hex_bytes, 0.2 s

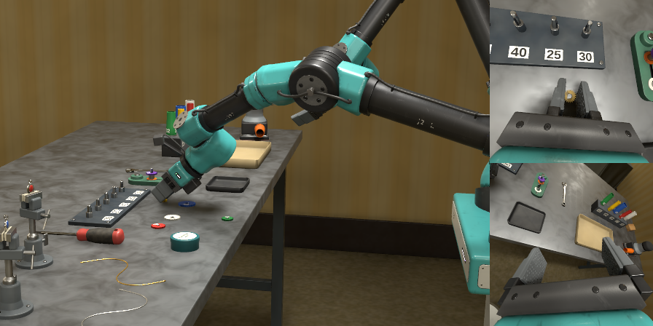R 142 340 2133, -81 49 32, -6 -61 79, 94. L -197 528 1931, -70 68 22, 30 0 95, 21. Camera 550, 0 23 97, 100 -1 0

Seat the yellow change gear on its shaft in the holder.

8017FF80080080080000081C7FE7E57FB803806D77
